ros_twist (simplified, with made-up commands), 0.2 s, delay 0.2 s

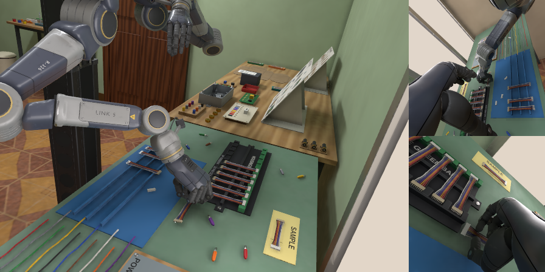R 393 -297 8, 1 0 -100, 98 -17 1, 2, tips 17 34 107, 19 58 107, 6 44 63, -10 41 57, -21 41 52. L 223 20 319, 6 -25 -97, -23 94 -26, 96, tips 15 12 123, 21 -106 124, 4 -106 125, -13 -107 122, -28 -104 102. Base. Camera 474 -884 490, -11 89 -44, 98 18 12

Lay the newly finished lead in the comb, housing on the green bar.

right_twist: {linear: {x: 0.001, y: 0.000, z: 0.024}, angular: {x: 0.00, y: 0.00, z: 0.00}}
right_gripper: {position: 0.000}
right_thumb: {thumb_x: 0.000, thumb_y: -0.006, thumb_z: 0.005}
right_index: {index_x: 0.000, index_y: 0.000, index_z: 0.000}
right_middle: {middle_x: 0.000, middle_y: 0.000, middle_z: 0.000}
right_ring: {ring_x: 0.000, ring_y: 0.000, ring_z: 0.000}
right_little: {little_x: 0.000, little_y: 0.000, little_z: 0.000}
left_twist: {linear: {x: 0.000, y: 0.000, z: 0.000}, angular: {x: 0.00, y: 0.00, z: 0.00}}
left_gripper: {position: 0.096}
left_thumb: {thumb_x: 0.000, thumb_y: 0.000, thumb_z: 0.000}
left_index: {index_x: 0.000, index_y: 0.000, index_z: 0.000}
left_middle: {middle_x: 0.000, middle_y: 0.000, middle_z: 0.000}
left_ring: {ring_x: 0.000, ring_y: 0.000, ring_z: 0.000}
left_little: {little_x: 0.000, little_y: 0.000, little_z: 0.000}
cmd_vel: {linear: {x: 0.000, y: 0.000}, angular: {z: 0.00}}
